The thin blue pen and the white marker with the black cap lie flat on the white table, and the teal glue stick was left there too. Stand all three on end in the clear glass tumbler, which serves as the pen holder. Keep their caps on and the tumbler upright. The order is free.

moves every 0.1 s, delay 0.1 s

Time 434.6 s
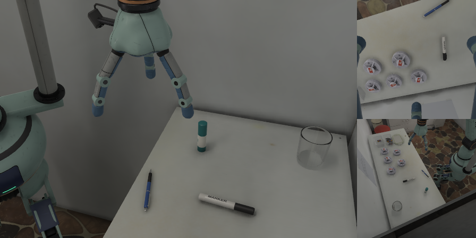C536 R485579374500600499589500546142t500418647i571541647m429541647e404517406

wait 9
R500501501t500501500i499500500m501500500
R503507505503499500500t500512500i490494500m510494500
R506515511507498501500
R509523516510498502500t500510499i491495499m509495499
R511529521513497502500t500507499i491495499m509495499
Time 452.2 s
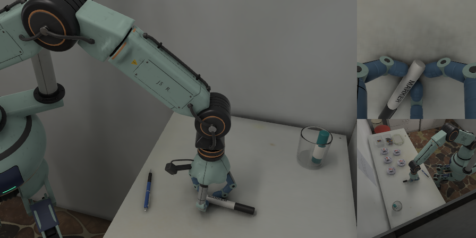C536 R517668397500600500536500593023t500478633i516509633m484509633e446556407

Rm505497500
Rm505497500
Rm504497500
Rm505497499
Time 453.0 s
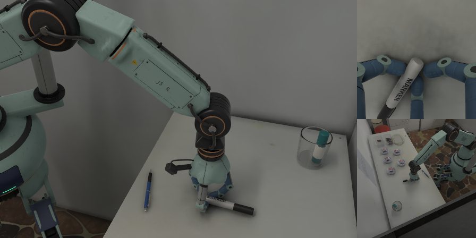C536 R517668397500600500536500593019t500476633i516510632m492505634e446556407

Rt500507497i495497497m505496495
Rt500509496i493496496m507495493
Rm506494494
Rt500507497m506493494
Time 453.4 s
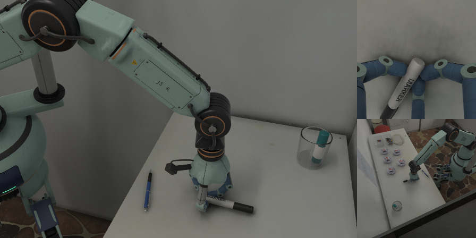C536 R517669397500600500536500593012t500478632i511507630m495507632e446556407

Rt500507497i498498499
Rm505492495
R500498500
R500491500
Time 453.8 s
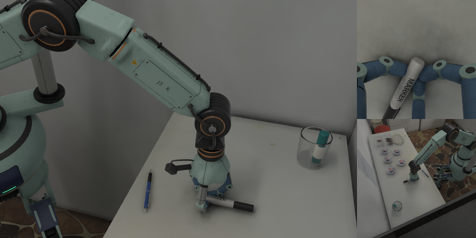C536 R517668397500600500536500593012t500479633i510506629m496507632e446556407

R501482500499498500500
R504472496496493500500
R507465492492487500500
R511470490488481500500
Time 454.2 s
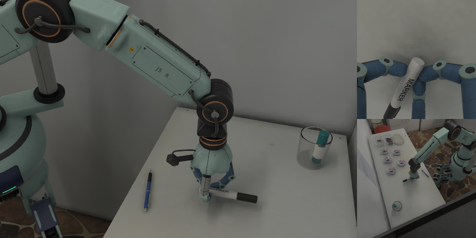C536 R518659395501600495529504595011t500479633i510506629m496507632e444552407

R515477488485477500500
R517484488484476501500
R518488489484476501500i499499500m504491495
R519489491483476501500
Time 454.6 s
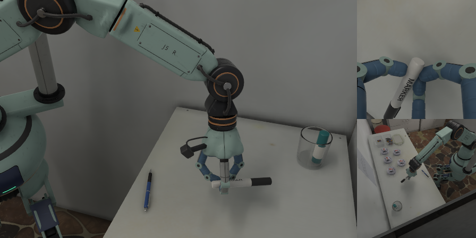C536 R525649389505597475495526597011t500478633i510506629m496507632e443550411

R520488492483477502500
R522486493482477502500
R523485494482477502500
R523484496482477503500
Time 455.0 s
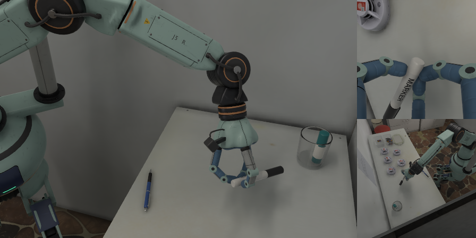C536 R534643385515588454462548579011t500478633i510506630m496507632e446552416

R524484499482478503500
R525483501481478503500
R525482503480479504500
R525481506480480504500t500508495m503490495
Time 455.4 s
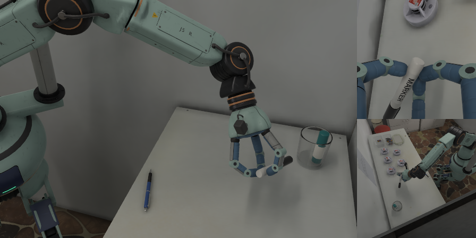C536 R544636384527576441439561551011t500478633i510506630m496507632e447554420

R526480508480480504500
R526480511479480504500
R526481513479480504500
R526480516479481505500
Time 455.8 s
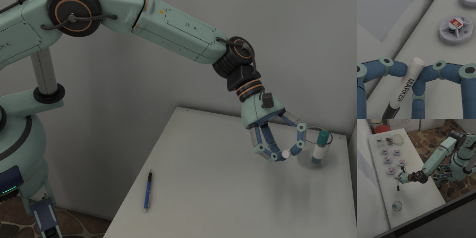C536 R557626388544556430424565504011t500479633i510506630m495507632e450557425

R525481518478482505500
R525481522478482504500
R524481524477483504500
R523482528476483504500
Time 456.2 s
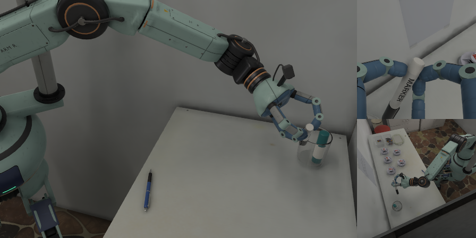C536 R569617397560536429423552463011t500479633i510506630m495507632e451560430

R522483530477484504500
R521485533476484504500
R520487536475484503500
R517492537476486503500i500499500
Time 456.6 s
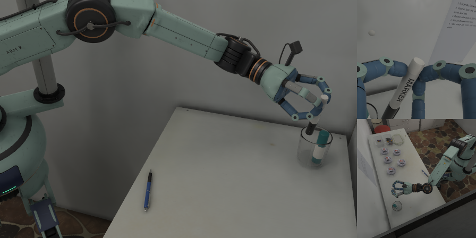C536 R579609411575516435434527430011t500479633i510507630m495506632e453564436

R515497537477487502500
R511505528483490501500
R506510517490494501500
R503508508495497500500
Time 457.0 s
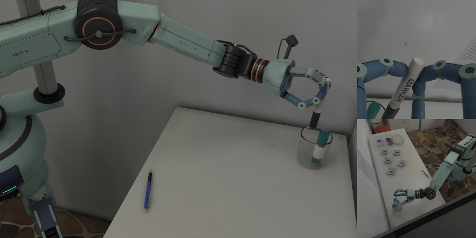C536 R585608424584502445445504416011t500479633i510507630m495506632e455571440

hold
hold
hold
hold
R500510500502500500500
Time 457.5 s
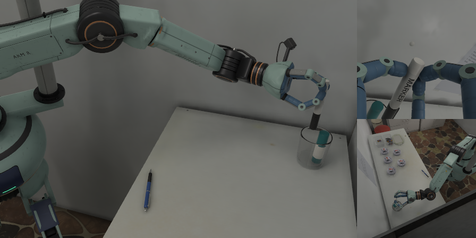C536 R586610427585500447447500415011t500479633i510507630m495506632e456573441

R499521501504500499500
R499528499504500498500
R499532498503500499500
R499533498502500499500
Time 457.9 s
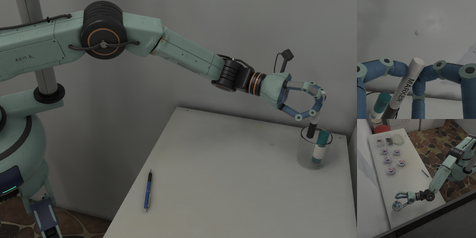C536 R585618427585501448448504415011t500479633i510507630m495506632e457577441

R500534499
R500528500
R500521500
R500515500
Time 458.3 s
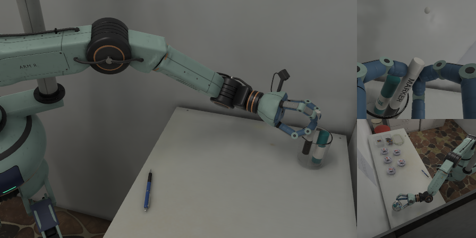C536 R585632426585501447448506415011t500479633i510507630m495506632e459587442

R500510500i501498500m503491496
R500505500
hold
R500500500
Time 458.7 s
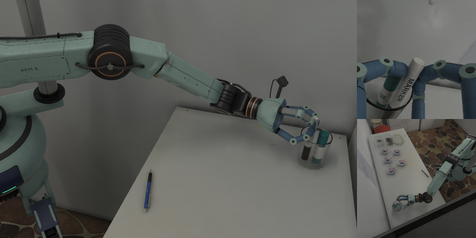C536 R585636426585501448448506415012t500479633i511506630m495507633e459591442

hold
Rt500506496i500499500m502493496
Rt500502499m501497499
Rt500499500i501501500m499500500
Rt500497500i503502500m497502500
Rt500495500i505503500m495502500
Rt500493500i509504501m483507499
Rt500497500i508504502m486505500
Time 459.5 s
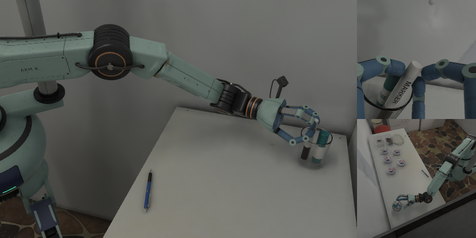C536 R585636426585501448448506415020t500474633i514509630m491509633e459591442

Rt500503499m490503500
hold
Rt500503500
hold
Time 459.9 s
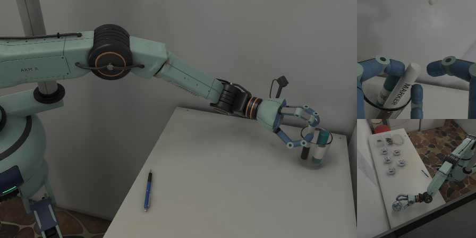C536 R585636426585501448448506415033t500475632i521512632m479513633e459591442

R500499500
R500498500
R500497500
R500497500
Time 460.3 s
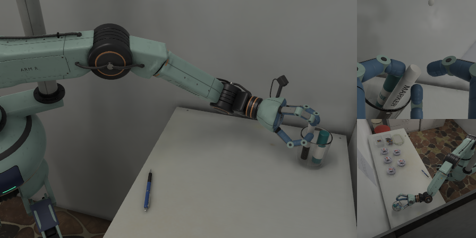C536 R585636426585501448448506415033t500475633i521512632m479513633e459591442

hold
hold
hold
R493497504i501501501
R484493508501501500500
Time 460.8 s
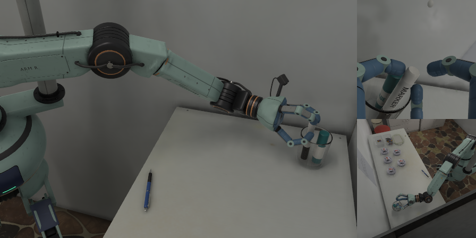C536 R585635426585501448448506415033t500475633i521512632m479513633e459590442

R473488506505505500500
R463488500510509501500
R457489492516514501500
R455492485520518500500
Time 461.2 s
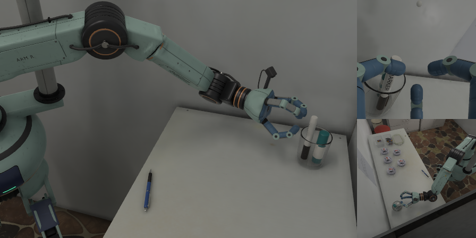C536 R574631428582506443443513419033t500475633i521513633m479513633e456575443

R456496481522520500500
R458499479523521501500
R459501479523521501500
R460503479522520501500
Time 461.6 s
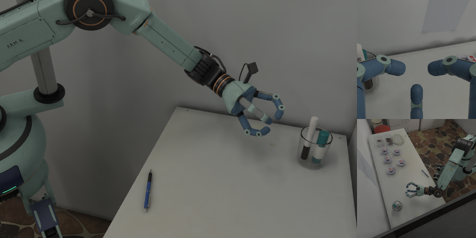C536 R554629420564526428424535445033t500475633i521513633m479513633e450559442

R460505480522520501500
R459506481523520501500
R459508481523520501500
R459509481523521501500
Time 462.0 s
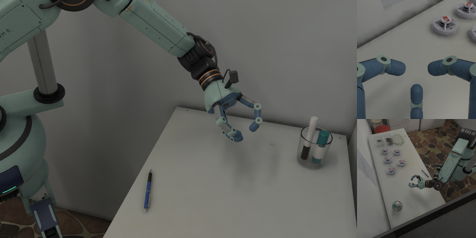C536 R536632412543551426413547482033t500475633i521513633m479513633e444546437

R460511482523521501500
R460512483523520501500
R460513483523520501500
R460515483524520501500
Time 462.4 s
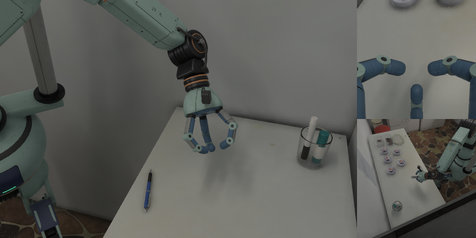C536 R518637404522575438414545524033t500475633i521513633m479513633e437537428

R461516484523520501500
R461517485523520501500
R461520485523520501500
R462522485523519501500
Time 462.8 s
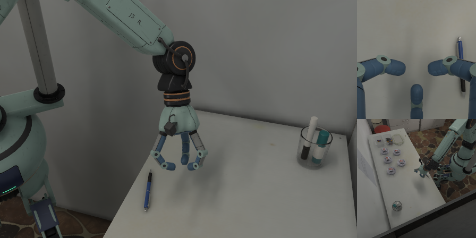C536 R499645398507592463427530561033t500475633i521513633m479513633e429531417

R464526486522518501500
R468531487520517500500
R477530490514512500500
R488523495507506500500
